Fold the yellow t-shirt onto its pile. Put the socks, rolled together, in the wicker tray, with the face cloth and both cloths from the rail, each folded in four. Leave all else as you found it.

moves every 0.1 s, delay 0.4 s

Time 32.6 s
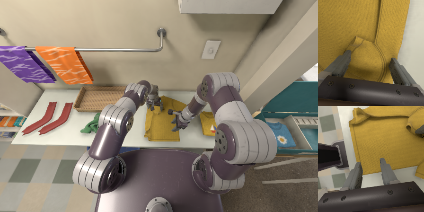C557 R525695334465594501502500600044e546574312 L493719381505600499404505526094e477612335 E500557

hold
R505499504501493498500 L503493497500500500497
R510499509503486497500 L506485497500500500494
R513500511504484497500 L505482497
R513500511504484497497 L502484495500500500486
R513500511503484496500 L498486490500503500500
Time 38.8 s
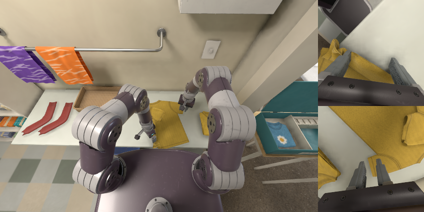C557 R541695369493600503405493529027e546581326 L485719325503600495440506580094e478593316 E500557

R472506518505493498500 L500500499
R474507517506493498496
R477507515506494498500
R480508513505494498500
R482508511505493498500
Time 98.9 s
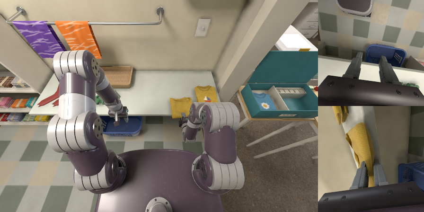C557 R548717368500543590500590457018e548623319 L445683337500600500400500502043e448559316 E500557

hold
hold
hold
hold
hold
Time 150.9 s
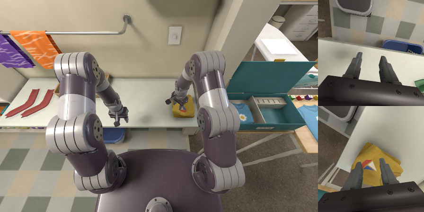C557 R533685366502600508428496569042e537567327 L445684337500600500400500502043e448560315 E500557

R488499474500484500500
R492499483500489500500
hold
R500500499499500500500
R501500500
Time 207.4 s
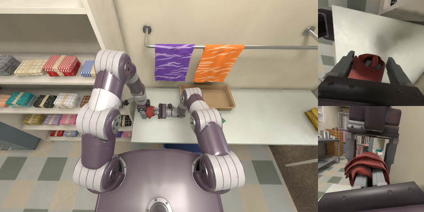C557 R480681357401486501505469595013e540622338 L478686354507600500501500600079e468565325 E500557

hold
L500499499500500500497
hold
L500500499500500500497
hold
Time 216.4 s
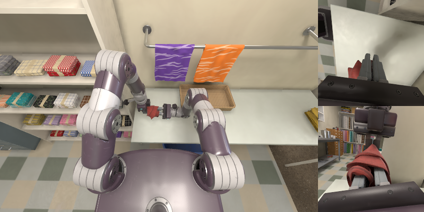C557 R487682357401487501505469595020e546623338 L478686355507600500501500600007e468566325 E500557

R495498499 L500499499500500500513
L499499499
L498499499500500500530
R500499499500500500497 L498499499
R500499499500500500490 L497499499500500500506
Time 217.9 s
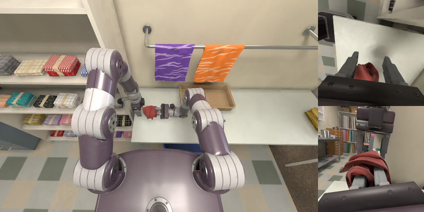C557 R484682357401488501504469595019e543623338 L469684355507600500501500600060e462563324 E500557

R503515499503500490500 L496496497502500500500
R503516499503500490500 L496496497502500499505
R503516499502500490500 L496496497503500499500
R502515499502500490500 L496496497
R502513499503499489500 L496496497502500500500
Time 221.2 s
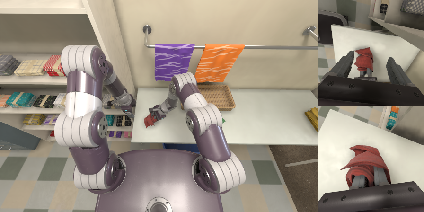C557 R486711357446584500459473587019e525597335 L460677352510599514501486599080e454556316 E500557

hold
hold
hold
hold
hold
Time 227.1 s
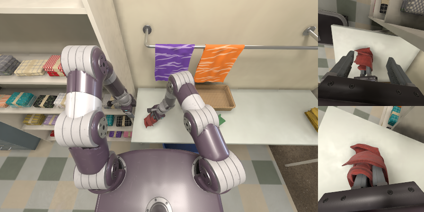C557 R486711357449586501458475587014e523595335 L460677352510599514501486599080e454556316 E500557

R504493499500500500503
R504494499
R503495499
R503494498
R504494498
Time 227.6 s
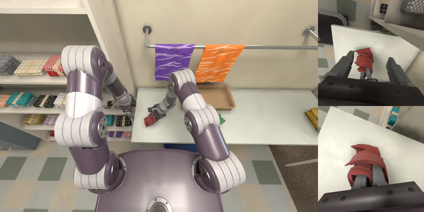C557 R488708357449586501458475587014e524593335 L460677352510599514501486599080e454556316 E500557

R504494499
R503494499
hold
hold
R501499499
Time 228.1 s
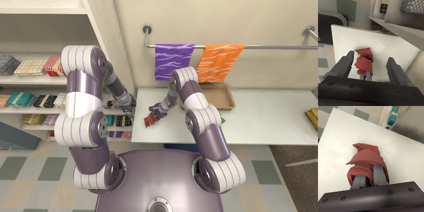C557 R489706357449586501458475587017e526590335 L460677352510599514501486599080e454556316 E500557

hold
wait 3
R499497498501499507497
R497494498501498514500
R497492498501498516497
R498490497501498517500
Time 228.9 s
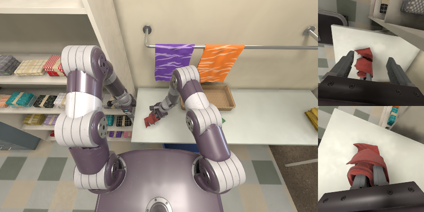C557 R490704357449586501458475587017e526588335 L460677352510599514501486599080e454556316 E500557

R497488496502498517500
R497487496502499517497
R497486496502499517500
R498485495502498517500
R498484494504498516500
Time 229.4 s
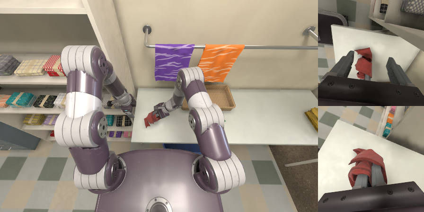C557 R489701356432574500462464585011e532592337 L460677352510599514501486599080e454556316 E500557

R498482494505498514500
R497480493506498514500
R498478491507498514497
R498476489507498514500
R498473488507498514500
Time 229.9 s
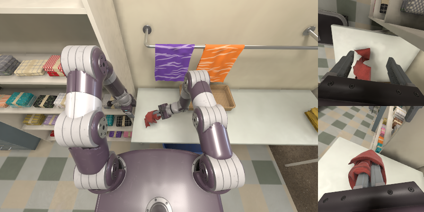C557 R488694354414551502472450582008e540597339 L460677352510599514501486599080e454556316 E500557

R498470487507498514500
R498468486507498514500
R498467485507498514500
R498465484507498515500
R498463482507498515500
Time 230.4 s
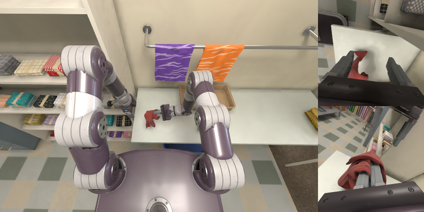C557 R486682350404528504484435574008e543597339 L460677352510599514501486599080e454556316 E500557

R499461481507498514500
R499459480507498514500
R499461480510498513500
R499475487526500509500
R499490494544504504500
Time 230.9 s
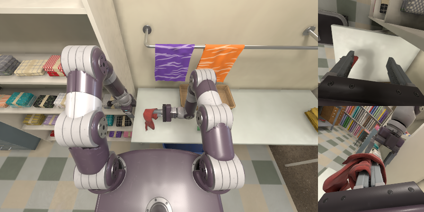C557 R486665343400503503500423564008e544594338 L460677352510599514501486599080e454556316 E500557

R500498498554506502500
R500499499555507501500
R500499499555507501500
R500499498555507500500
R500499498555508500500e500500501
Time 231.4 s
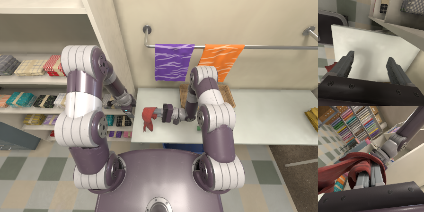C557 R485650336401486501513405529008e543589337 L460677352510599514501486599080e454556317 E500557

R500499499555508500500
R500500499555507500500
R501500499555507500500
R501499499555508500500
R500499499556508501500
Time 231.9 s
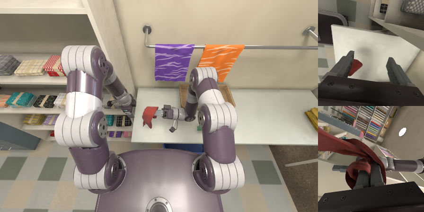C557 R485650336401486501510426433008e543590336 L460678352510599514501486599080e454557317 E500557

R500499498555508501500
R500499499555508500500
R500499499555508500500
R500499499555507500500e500500501 Le500501500
R500500499555507500500
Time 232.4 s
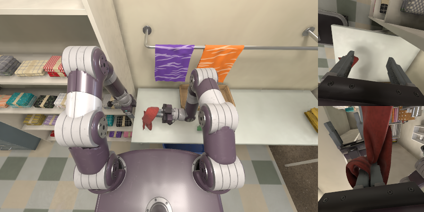C557 R485651336401486500497518402008e543590335 L460678352510599514501486599080e454557317 E500557

R500500499555508500500 L500499499
R500499499556508501500
R500499498555507501500
R501499499555507501500
R501499499555508500500
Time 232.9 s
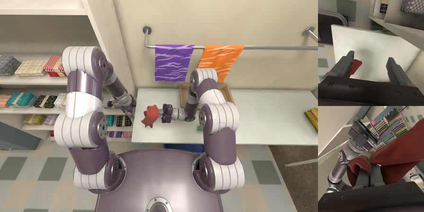C557 R485651336401486500487592464008e543590334 L460678352510599514501486599080e454557317 E500557

R500499499555508500500
R500499499553507500500
R500499499540505501500
R500500499526503501500
R500500499520503500500
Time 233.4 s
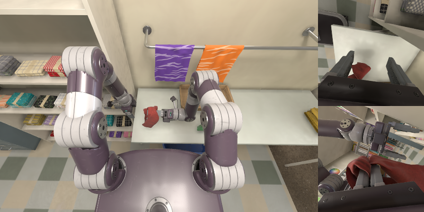C557 R485651336401486501489578561008e544590332 L460678352510599514501486599080e454557317 E500557

R500499499518503500500e501501486 Le500501501
R500499499518503500500e502504470 Le500500502
R500500498517502500500e503507462 Le500500503
R501499497511501500500e502505474
hold
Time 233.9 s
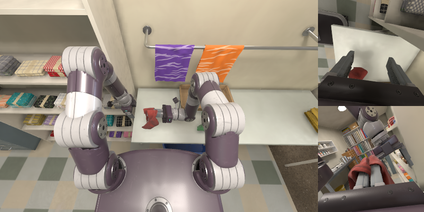C557 R485651336401486500497523597008e544591330 L460678352510599514501486599080e454557317 E500557

hold
R500500500500500499500
hold
hold
hold
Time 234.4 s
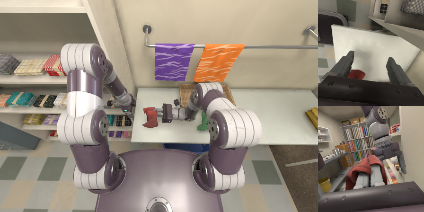C557 R485649336401485500500500600008e545592318 L460677352510599514501486599080e454556318 E500557

hold
hold
hold
hold
hold
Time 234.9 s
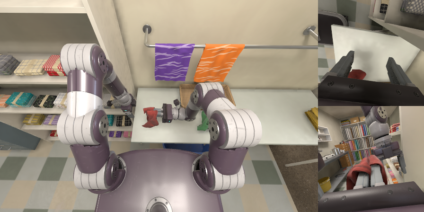C557 R485649336401486500500500600008e545591318 L460677352510599514501486599080e454556317 E500557

hold
hold
hold
hold
hold
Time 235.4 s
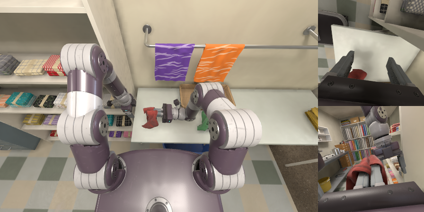C557 R485649336401486500500500600008e545591318 L460677352510599514501486599080e454556317 E500557

hold
hold
hold
hold
hold
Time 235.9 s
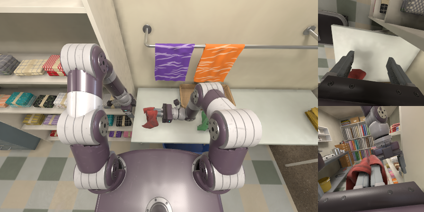C557 R485649336401486500500500600008e545591318 L460677352510599514501486599080e454556317 E500557

hold
hold
hold
hold
hold
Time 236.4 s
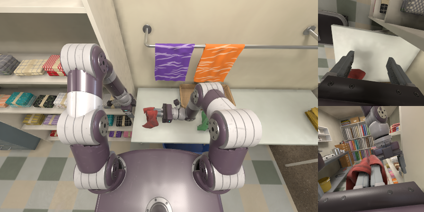C557 R485649336401486500500500600008e545591318 L460677352510599514501486599080e454556317 E500557

hold
hold
hold
hold
hold
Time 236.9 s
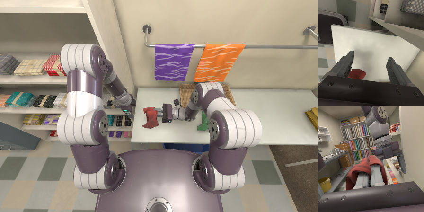C557 R485649336401486500500500600008e545591318 L460677352510599514501486599080e454556317 E500557

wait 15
R500501501
R503506514500500499500
R506512528499500498500
R507516533498501497500
R506517530498501497500
R506518525498501497500
R505518521498501497500
R504518517498501497500
R503518514499501497500
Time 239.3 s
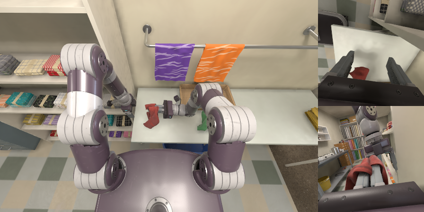C557 R487654346401488500500502600008e546596322 L460677352510599514501486599080e454556317 E500557

R503519510499501496500
R502519506498501496500
R501520500498501496500
R500522495499500495500
R500522491500500494500
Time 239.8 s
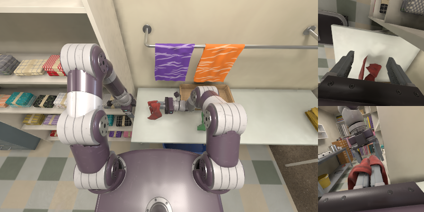C557 R490664357400493500500505600008e548606326 L460677352510599514501486599080e454555317 E500557

R500522489500500494500
R500522487499500494500
R500522486499500494500
R500521485499501494500
R500520484499501495500
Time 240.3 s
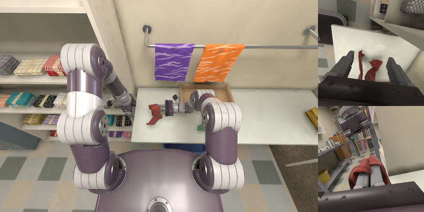C557 R490675357400501501501507600008e549612327 L460677352510599514501486599080e454555317 E500557

R501520483499500495500
R501520482499500494500
R501519481498500494500
R501518480498500495500
R502518478499500495500
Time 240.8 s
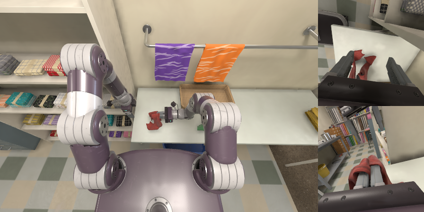C557 R490687350401511502503509600008e548616326 L460677352510599514501486599080e454556317 E500557

R502518476499500494500
R502517475499500494500
R502515476499500495500
R501509485499500497500
R500503494
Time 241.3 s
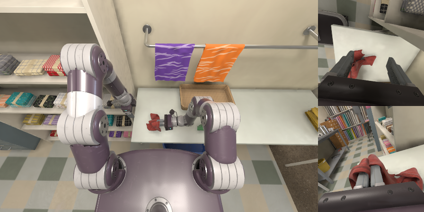C557 R491698340402520501504512599008e548619323 L460677352510599514501486599080e454556317 E500557

hold
hold
hold
hold
hold
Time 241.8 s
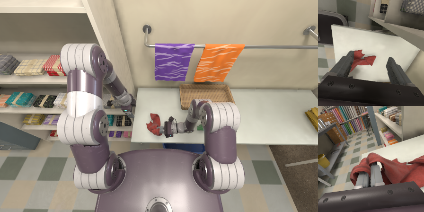C557 R491704331404527501505513599008e548620321 L460677352510599514501486599080e454556317 E500557

R501486506500500501500
R501473512
R502468515500500502500
R502468515500500503500
R503468513500500503500
R504469511
R505469508500500503500
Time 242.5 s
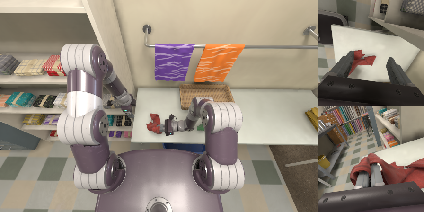C557 R491699334404526501505513599008e548616322 L460677352510599514501486599080e454556317 E500557

R505470505
R505471501500499502500
R506471499500499502500
R507471499
R508472499500500502500
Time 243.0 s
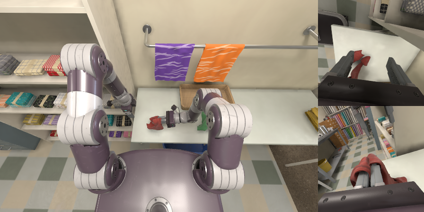C557 R493683340403523501505513599008e550603322 L460677352510599514501486599080e454556317 E500557

R510472499500500502500
R512472499500499502500
R513473499500499502500
R514473499
R515473500500500502500
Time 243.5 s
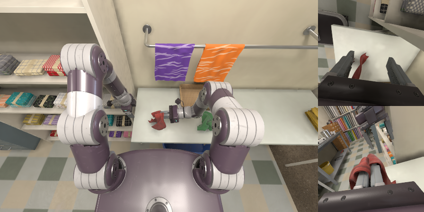C557 R497668341402520501504513599008e553591319 L460677352510599514501486599080e454556317 E500557

R516474499
R517474499
R518474499500499501500
R519475499500499502500
R520476499500500502500
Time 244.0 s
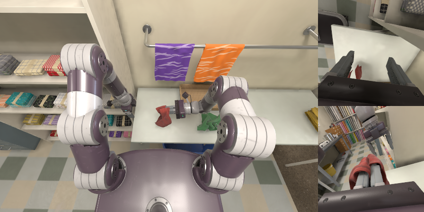C557 R504653341402518501504514599008e558580314 L460677352510599514501486599080e454556317 E500557

R522476500500500502500
R521477500
R513485499
hold
hold
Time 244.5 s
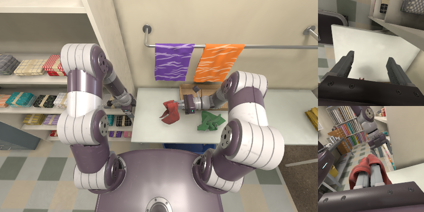C557 R514640341401515501503514599008e563571309 L460677352510599514501486599080e454556317 E500557

hold
hold
hold
hold
hold
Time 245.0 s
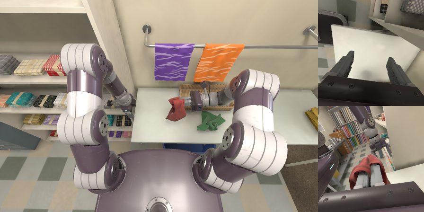C557 R520634341401514501503514599008e565567306 L460677352510599514501486599080e454556317 E500557

hold
hold
hold
hold
hold
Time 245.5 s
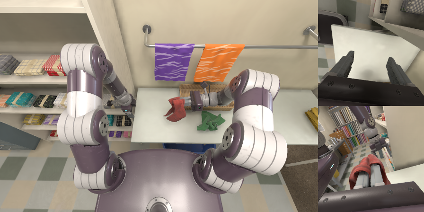C557 R520634341401514501503514599008e565568306 L460677352510599514501486599080e454556317 E500557

hold
hold
hold
hold
hold
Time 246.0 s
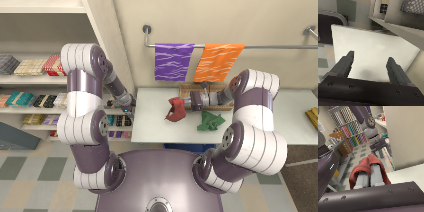C557 R520634341401514501503514599008e565568306 L460677352510599514501486599080e454556317 E500557

hold
hold
hold
hold
hold
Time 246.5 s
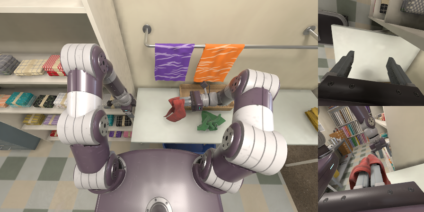C557 R520634341401514501503514599008e565568306 L460677352510599514501486599080e454556317 E500557

hold
hold
hold
hold
hold
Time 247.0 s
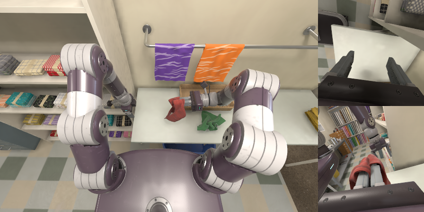C557 R520634341401514501503514599008e565568306 L460677352510599514501486599080e454556317 E500557

hold
hold
hold
hold
hold
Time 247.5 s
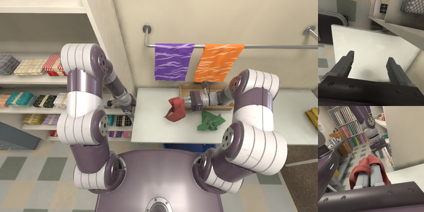C557 R520634341401514501503514599008e565568306 L460677352510599514501486599080e454556317 E500557

hold
hold
hold
hold
L508500495499493498500
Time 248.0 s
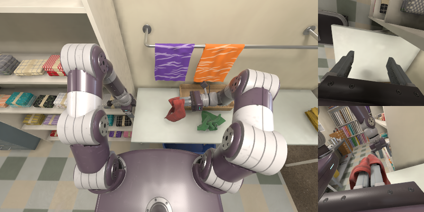C557 R520634341401514501503514599008e565568306 L460677352510599514501486599080e454556317 E500557

L516501490498486496500
L520501488498483496500
L520501488498482496500
L520501489497482496500
L520502489497483495503
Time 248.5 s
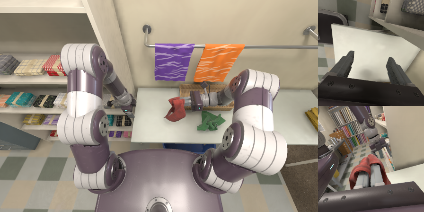C557 R520634341401514501503514599008e565568306 L461677352511599514497487599080e455556317 E500557

L520502489498483495500
L520501489498483495500
L520500489497484495500
L519501489497484495500
L519501489498483496500
